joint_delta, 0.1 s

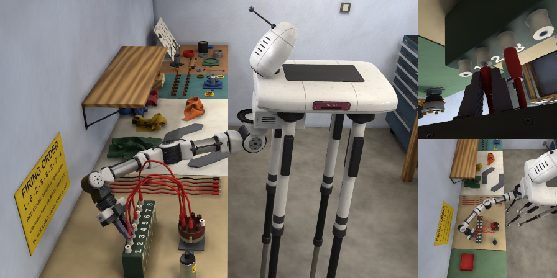R joints -15 87 -75 42 118 -99 -89, 686 468 154, -57 32 -76, -49 -87 1, 12. Torso joints 667. Base. Camera 344 1630 1202, 4 -87 -49, -100 -5 0

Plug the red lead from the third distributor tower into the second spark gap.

R499489495504489509497488 B500500500
